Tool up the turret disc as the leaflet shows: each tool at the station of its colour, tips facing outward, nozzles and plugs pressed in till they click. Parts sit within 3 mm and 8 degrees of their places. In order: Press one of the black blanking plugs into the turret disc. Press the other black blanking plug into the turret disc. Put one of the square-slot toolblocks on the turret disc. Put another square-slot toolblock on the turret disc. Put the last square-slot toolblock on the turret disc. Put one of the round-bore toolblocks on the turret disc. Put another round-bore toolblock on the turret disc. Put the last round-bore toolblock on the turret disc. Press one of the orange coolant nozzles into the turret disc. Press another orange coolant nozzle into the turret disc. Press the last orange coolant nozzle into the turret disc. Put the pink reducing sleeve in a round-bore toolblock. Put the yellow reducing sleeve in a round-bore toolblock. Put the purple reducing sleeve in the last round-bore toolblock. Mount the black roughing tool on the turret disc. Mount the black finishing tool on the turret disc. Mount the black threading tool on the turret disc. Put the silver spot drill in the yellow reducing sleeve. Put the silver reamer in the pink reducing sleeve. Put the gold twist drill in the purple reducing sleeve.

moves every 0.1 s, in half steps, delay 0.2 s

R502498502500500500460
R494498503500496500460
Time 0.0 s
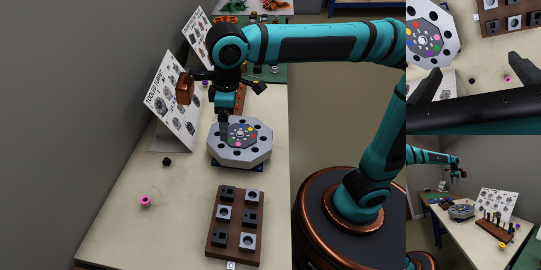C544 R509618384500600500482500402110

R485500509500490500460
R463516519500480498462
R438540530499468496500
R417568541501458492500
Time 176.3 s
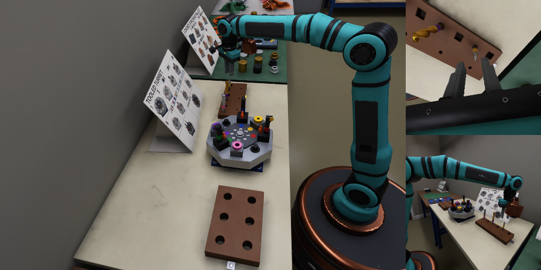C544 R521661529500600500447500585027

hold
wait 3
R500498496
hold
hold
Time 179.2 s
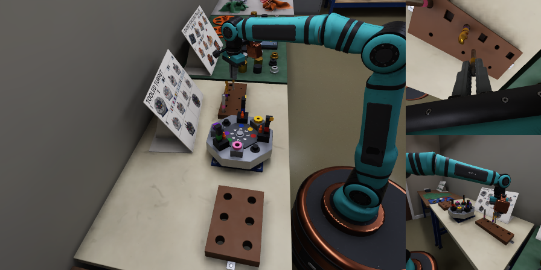C544 R525657511500600501447500585009

R536450360
R536452360
R535454357
R535458357
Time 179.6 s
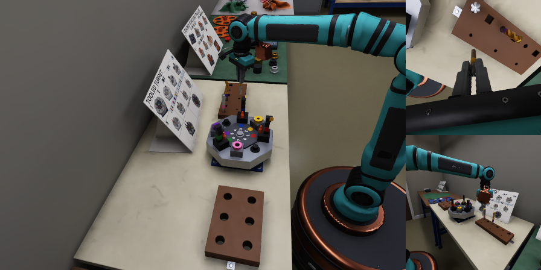C544 R531648487500600501447499585009

R535460357
R535468361
R533476368
R529490386
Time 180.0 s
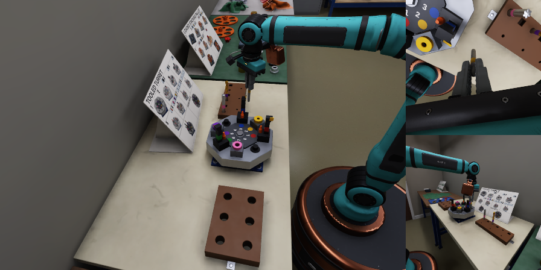C544 R537641462500600501447499585009

R522504412
R514518447
R506524475
R503518492
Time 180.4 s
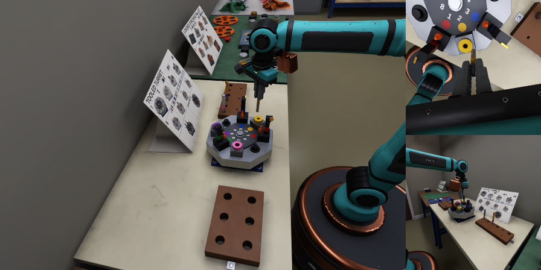C544 R542638441500600501447499585009

hold
hold
hold
hold
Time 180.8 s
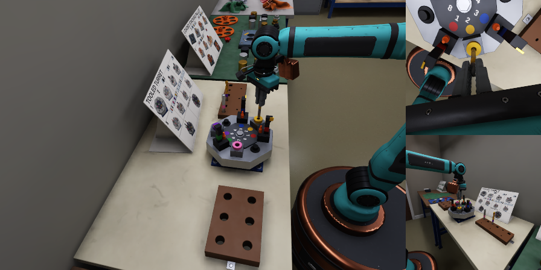C544 R543642438500600500447500585009

hold
R502498501
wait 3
R503500499
R502502501
R500506500
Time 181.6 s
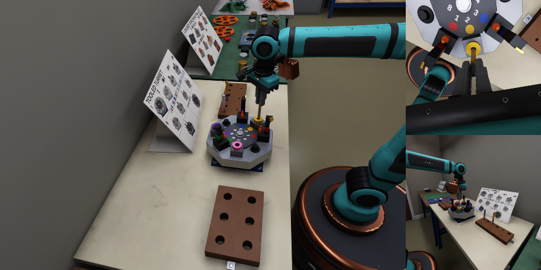C544 R543642438500600500447500585009

R500510500
R501512498
R503512499
R503512499
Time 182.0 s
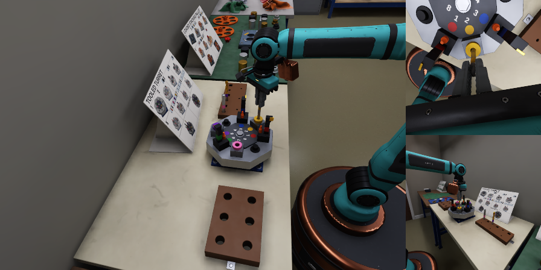C544 R543644438500600500447500585009

R503510499
R503510499
R503510499
R503510499
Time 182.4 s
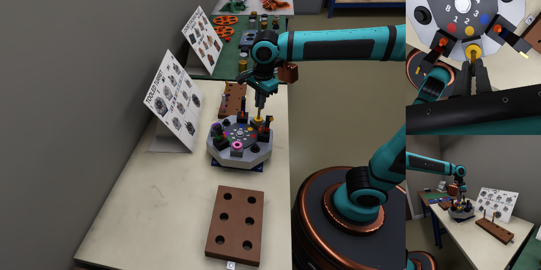C544 R543646438500600500447500585009

R503510499
R502510501
R502512501
R503512499
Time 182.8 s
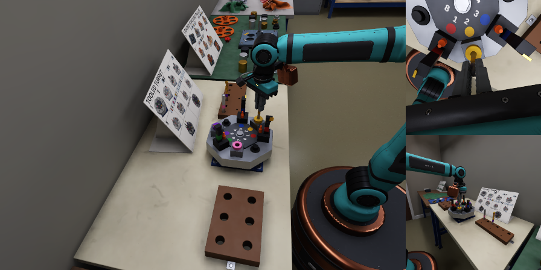C544 R543648438500600500447500585009

R503510499
R503510499
R503510499
R503512499
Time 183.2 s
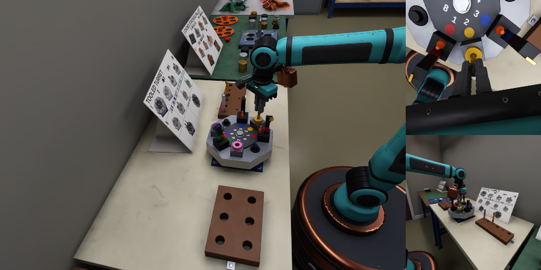C544 R543650438500600500447500585009

R502512501
R502510501
hold
hold
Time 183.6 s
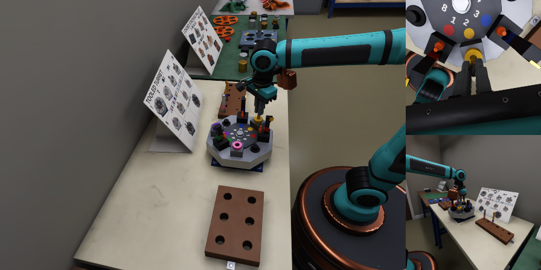C544 R543653438500600500447500585009

R503498499500500500500
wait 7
R503498499500500500515
R503498499500500500512
hold
R500488500
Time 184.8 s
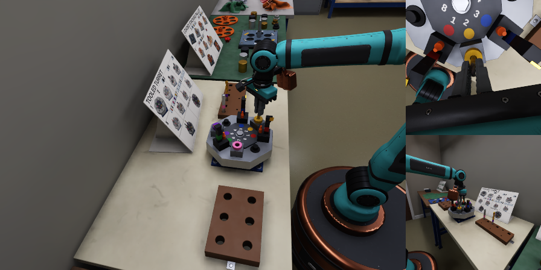C544 R543653438500600500447500585024

R502472501
R500448504
R495426511500500500509
R475420536
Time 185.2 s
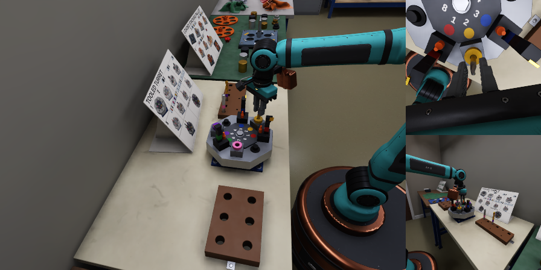C544 R543651438500600500447500585021

R452430569
R430454600
R419478617
R417504623
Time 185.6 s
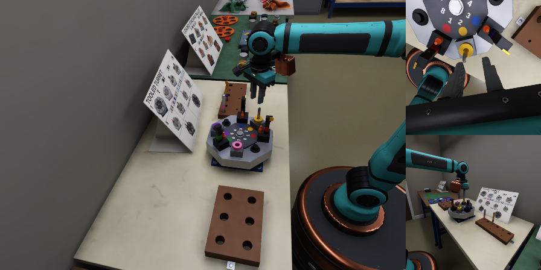C544 R537638446500600500447500584030

R417522623502500501500
R421542618
R425562611
R439578592
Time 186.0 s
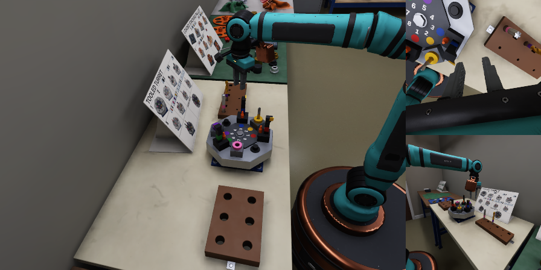C544 R524638465500600499446501584030

R458586566
R476574537
R489556517
R498532503
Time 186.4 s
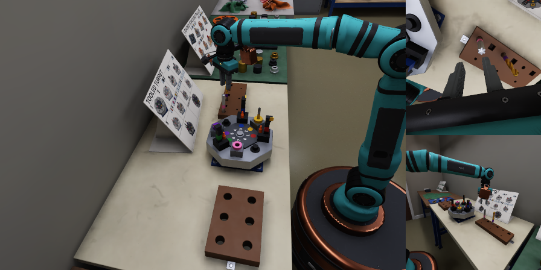C544 R513650482500600499446501584030

R500514500
R501504498
hold
hold
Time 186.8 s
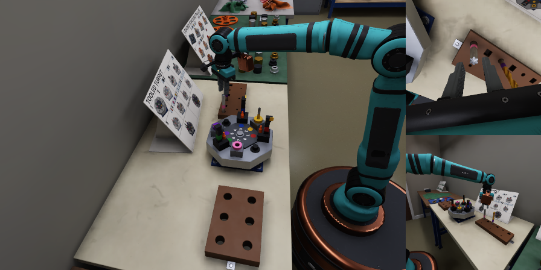C544 R511658484500600500446500584030

R501500498
R501514498
R500530500
R501546498
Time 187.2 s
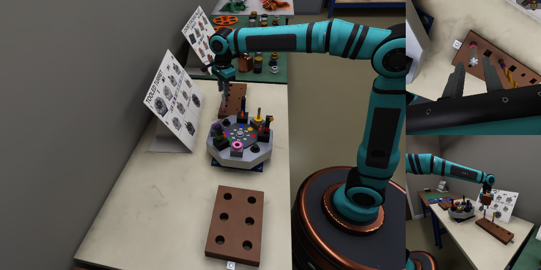C544 R511658484500600500446500584030

R501548498
R501538498
R501522498500500500477
hold
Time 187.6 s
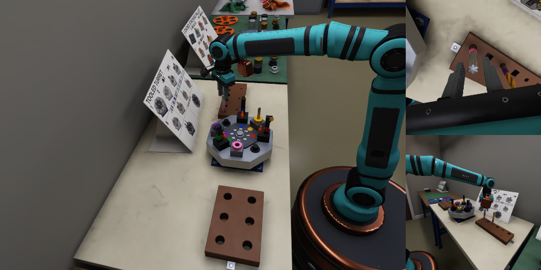C544 R511665484500600500446500584030

hold
hold
R503498499
R503486499
R502468497
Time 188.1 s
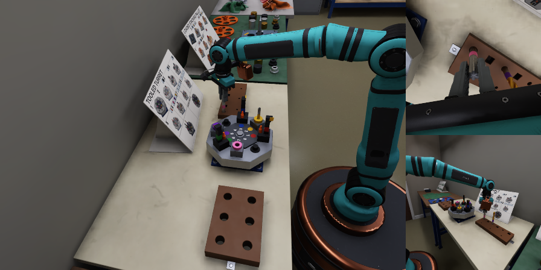C544 R511668484500600500446500584015

R503440488
R503418473
R507408440
R510408409
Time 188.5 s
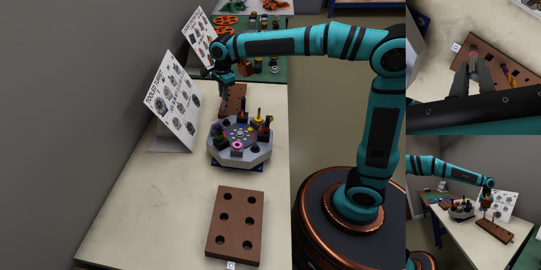C544 R511662484500600500446500584015

R514416384
R516424370
R514436365
R514442362
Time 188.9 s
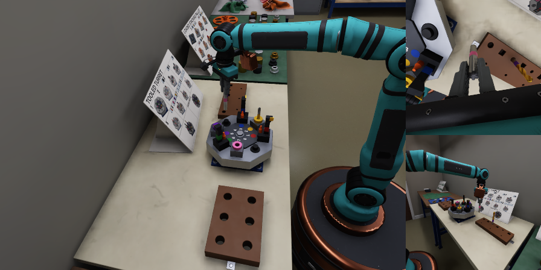C544 R513647468500600501447500585015

R515448360
R516452359
R517458357
R517464357
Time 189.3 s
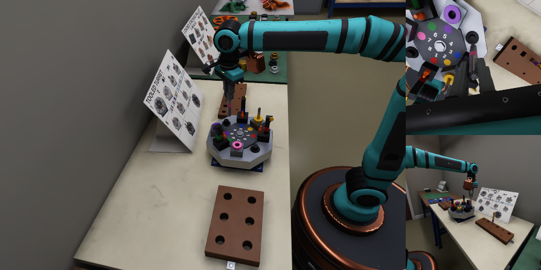C544 R515637444500600501447499585015

R519472358
R517482364
R513498385
R511512412
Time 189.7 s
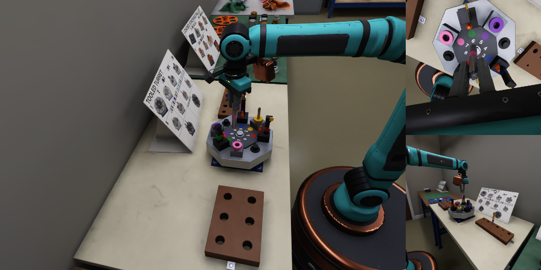C544 R518632419500600501447499585015

R507522448
R504524474
R502518494
hold
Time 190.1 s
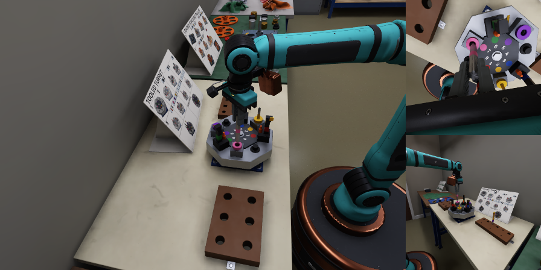C544 R519635404500600500446500584015

hold
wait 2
R502500501
R502506501
R502510501
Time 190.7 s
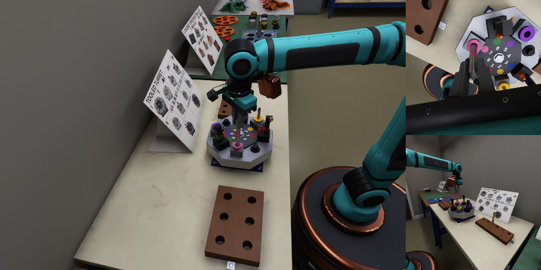C544 R519636404500600500446500584015

R502510501
R502510501
R502510501
R502510501
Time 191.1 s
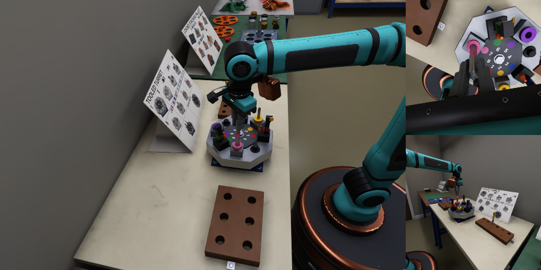C544 R519638404500600500446500584015

R503510499
R503510499
R503512499
R502512501
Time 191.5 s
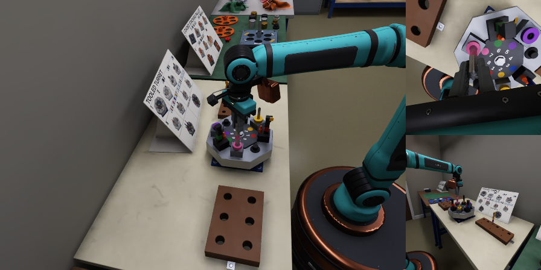C544 R519641404500600500446500584015

R502512501
R502510501
R503510499
R503510499
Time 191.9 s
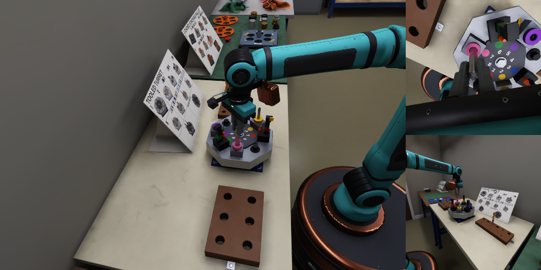C544 R519643404500600500446500584015

R503510499
R502510501
R502510501
hold
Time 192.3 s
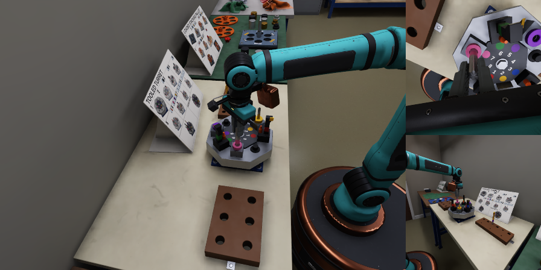C544 R519646404500600500446500584015

hold
R503500499
hold
hold
R502496501
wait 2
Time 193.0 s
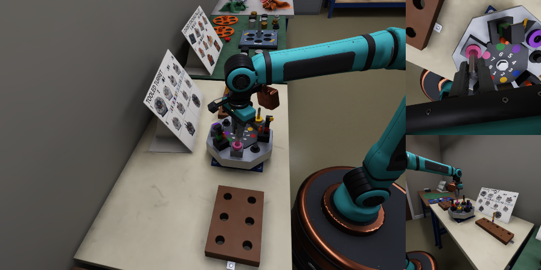C544 R519647404500600500446500584015

hold
R503498499500500500514
R503498499500500500512
hold
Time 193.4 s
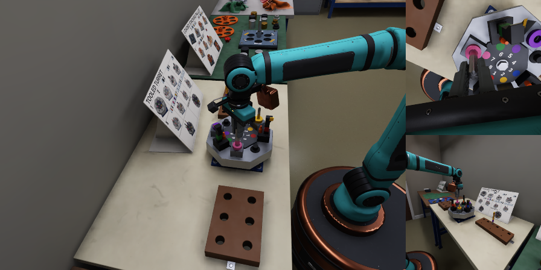C544 R519647404500600500446500584015

hold
R502492501
R502478501
R502460501
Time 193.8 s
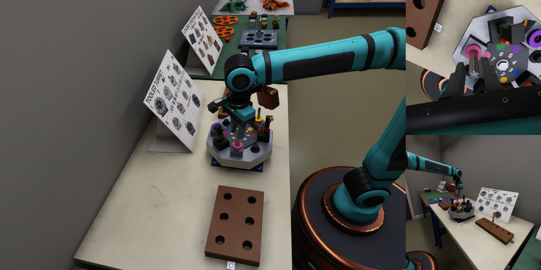C544 R519647404500600500446500584027

R501446506
R500444522500500500505
R500454559
R499470599
